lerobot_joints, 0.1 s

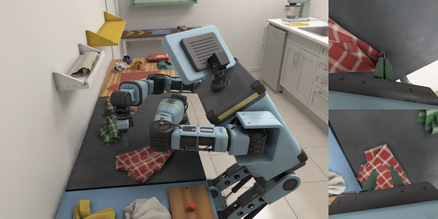R joints 131 5 -85 68 96 -94 65, 572 29 908, 0 8 -100, 0 -100 -8, 36. L joints 127 -2 -90 112 -92 87 -110, 329 -99 830, 6 -7 -100, -70 -71 1, 2. Torso joints 293. Base. Camera 436 1058 1600, -4 -88 -46, -100 7 -4
{"right_j1.pos": 131.1, "right_j2.pos": 4.5, "right_j3.pos": -84.6, "right_j4.pos": 68.2, "right_j5.pos": 96.2, "right_j6.pos": -94.1, "right_j7.pos": 64.5, "right_grip.pos": 32, "left_j1.pos": 126.9, "left_j2.pos": -2.4, "left_j3.pos": -90.3, "left_j4.pos": 111.6, "left_j5.pos": -92.5, "left_j6.pos": 86.5, "left_j7.pos": -110.4, "left_grip.pos": 2, "t1.pos": 293.3, "forward.pos": 0.0, "left.pos": 0.0, "turn_left.pos": 0.0}

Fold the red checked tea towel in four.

{"right_j1.pos": 131.1, "right_j2.pos": 2.0, "right_j3.pos": -85.0, "right_j4.pos": 65.0, "right_j5.pos": 95.6, "right_j6.pos": -94.5, "right_j7.pos": 63.7, "right_grip.pos": 32, "left_j1.pos": 126.8, "left_j2.pos": -2.5, "left_j3.pos": -90.3, "left_j4.pos": 111.6, "left_j5.pos": -92.5, "left_j6.pos": 86.5, "left_j7.pos": -110.4, "left_grip.pos": 4, "t1.pos": 293.3, "forward.pos": 0.0, "left.pos": 0.2, "turn_left.pos": 0.0}
